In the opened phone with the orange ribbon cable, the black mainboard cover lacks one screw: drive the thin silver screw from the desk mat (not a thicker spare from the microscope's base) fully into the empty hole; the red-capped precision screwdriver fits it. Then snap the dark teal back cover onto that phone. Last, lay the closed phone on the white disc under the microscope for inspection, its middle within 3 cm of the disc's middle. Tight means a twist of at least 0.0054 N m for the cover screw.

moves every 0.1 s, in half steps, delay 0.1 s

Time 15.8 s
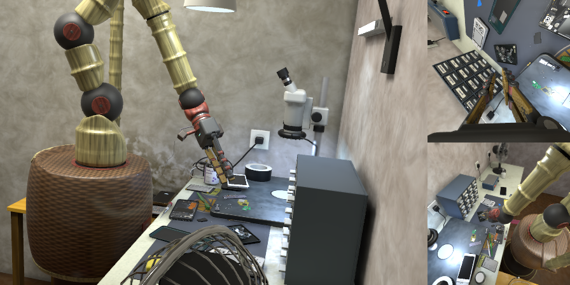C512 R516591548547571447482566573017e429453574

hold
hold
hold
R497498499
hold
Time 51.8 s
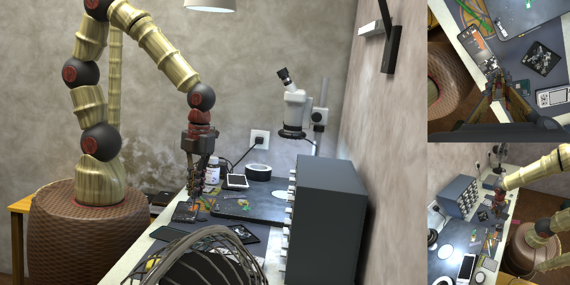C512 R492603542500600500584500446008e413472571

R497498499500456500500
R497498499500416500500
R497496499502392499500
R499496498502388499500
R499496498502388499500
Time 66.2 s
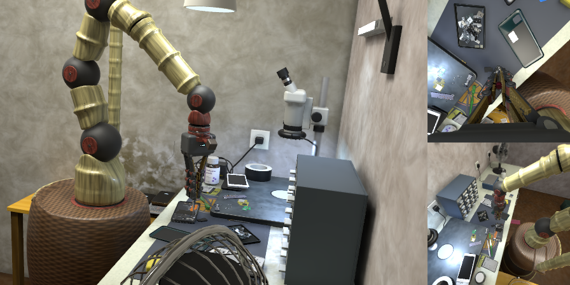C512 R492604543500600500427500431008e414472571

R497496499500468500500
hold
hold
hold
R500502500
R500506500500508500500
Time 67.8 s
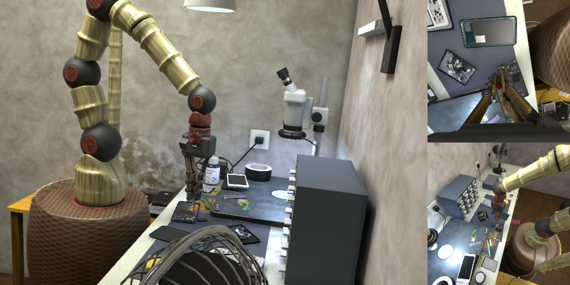C512 R493605543500600500420500560008e415472571

R497498499500622500500
R497498499500620500500
R497498497500620500500
R497498497500620500500
R497498497500622500500
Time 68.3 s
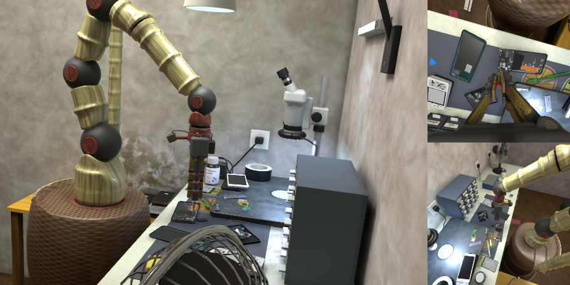C512 R493605543500600500512500599008e415472571

R497498499500622500500
R497498499500620500500
R496498499500620500500
R496498499500620500500
R496498499500622500500
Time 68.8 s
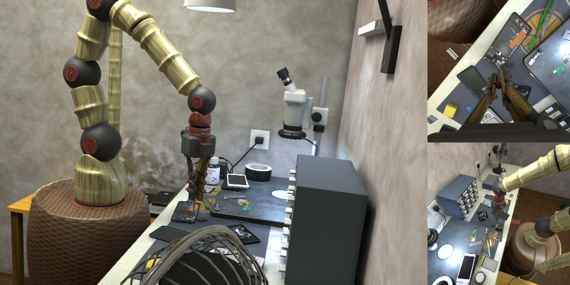C512 R493605543500600500592500540008e415472571

R496498501500622500500
R496498501500620500500
R498498501500620500500
R498498501500620500500
R498498501500622500500
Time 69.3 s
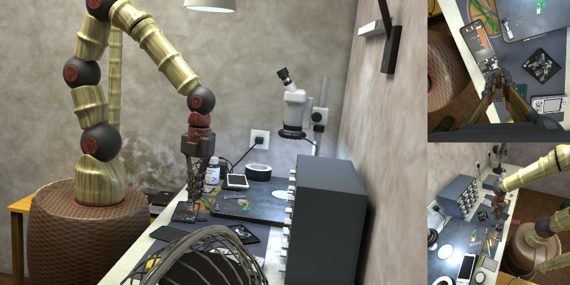C512 R492605543500600500581500441008e415472571

R498498501500620500500
R498498501500620500500
R498498501500614500500
R498498501500576500500
hold
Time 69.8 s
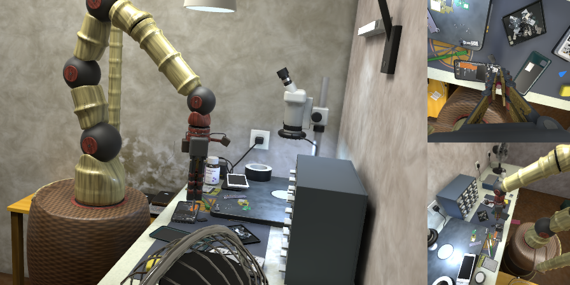C512 R492605543500600500493500400008e415472571

hold
R497498499500500500500
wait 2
R497494499
R497492499500492500500
R497492499500454500500
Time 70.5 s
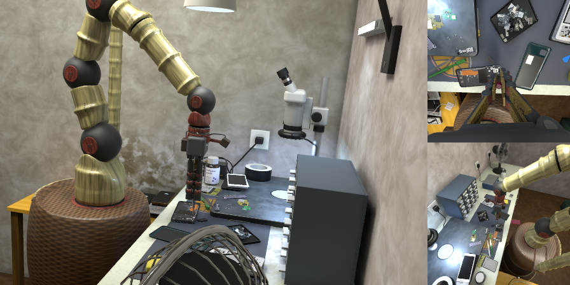C512 R492604543500600500489500401008e414472571

R497494499500412500500
R499496498500386500500
R499496498501380497500
R499498498502378499500
R499498496502380499500
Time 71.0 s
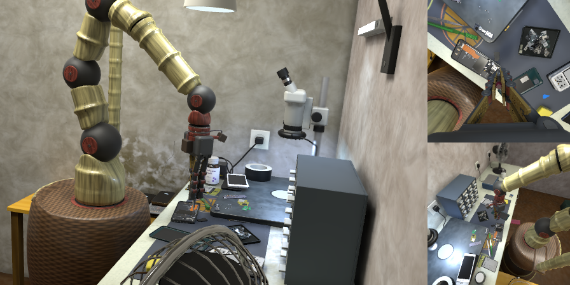C512 R492604543500600500571500430008e414472571

R499498498500380500500
R499496498500380500500
R497496499500378500500
R499496498502380499500
R499498498502380499500
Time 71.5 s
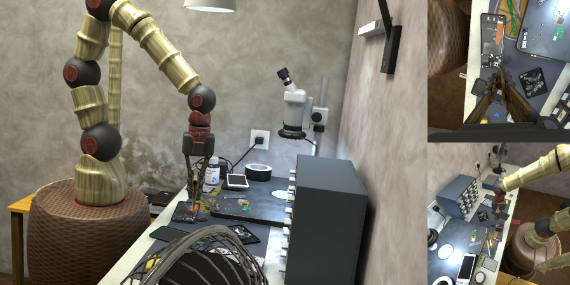C512 R492604543500600500597500526008e415472571

R500498500502380499500
R500498500500378500500
R500496500499378498500
R500496500499380498500
R498498501502380499500
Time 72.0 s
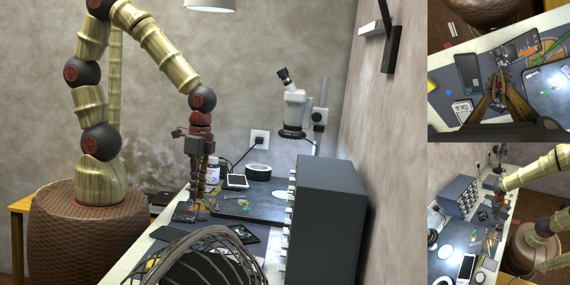C512 R493604543500600500527500596008e415472571

R498498501500380500500
R498498501500378500500
R498496501500378500500
R498496501500380500500
R498496501502380499500
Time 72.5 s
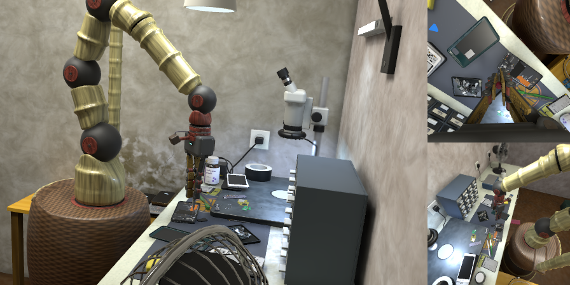C512 R493604543500600500430500572008e415472571

R498498501502380499500
R496498499500378500500
R496498499499378498500
R496496499499378498500
R496496499502380499500
